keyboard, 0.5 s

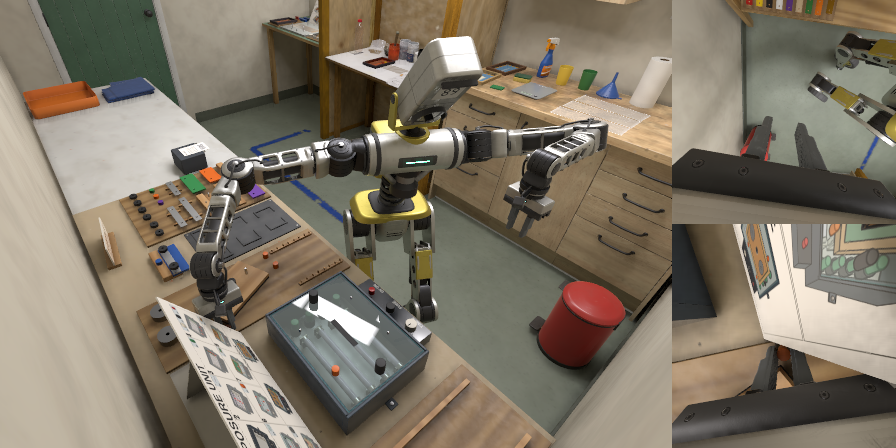R -279 863 610, 10 99 -14, -78 0 -62, 18. L 514 686 819, 0 100 0, -53 0 85, 32. Base. Camera 888, 1 64 77, 100 -1 0

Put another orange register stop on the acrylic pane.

R> d1 r11 w2 x18
